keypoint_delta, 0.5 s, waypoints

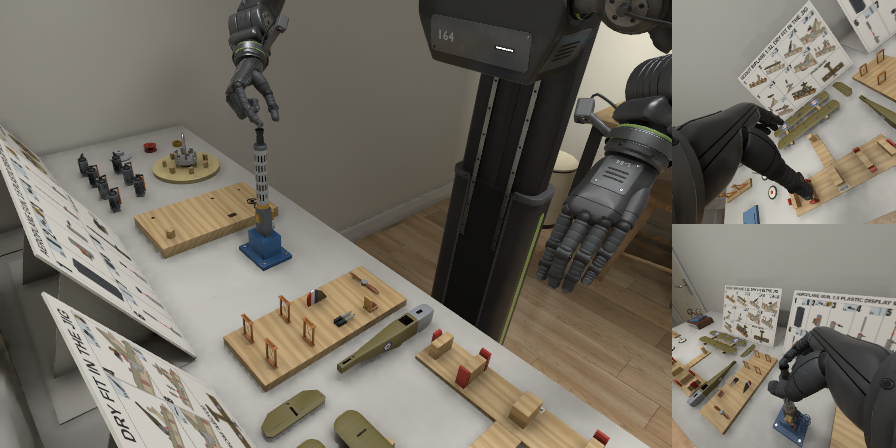R -109 302 795, 55 71 -45, -64 0 -77, 14, tips 13 21 105, 12 58 106, 6 36 63, -9 34 56, -18 33 50. L 272 307 426, 0 100 0, 73 0 68, 81, tips 13 10 103, 18 -89 104, 3 -90 105, -11 -90 102, -24 -88 86. Base. Camera 1384, 2 54 84, 100 -4 0

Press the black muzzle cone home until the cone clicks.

R499505500502500503496500496t499499500i500500500m500500500r500500500l500500500 L500500500
